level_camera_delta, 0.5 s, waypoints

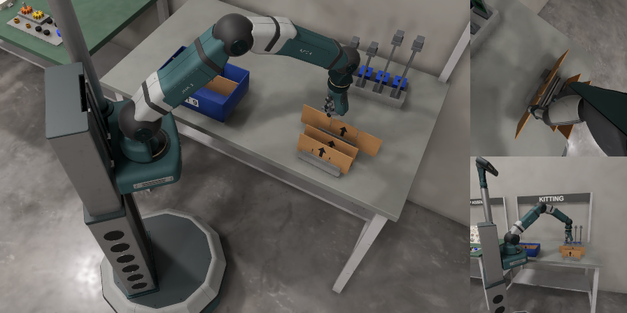R 297 1002 933, -45 79 41, 56 61 -56, 0, tips 49 42 120, 21 45 119, 5 40 64. Base. Camera 1142, 1 81 59, 100 -1 0

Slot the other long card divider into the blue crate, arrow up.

R560514468500502499501t500500500i500500500m500500500 B501500500
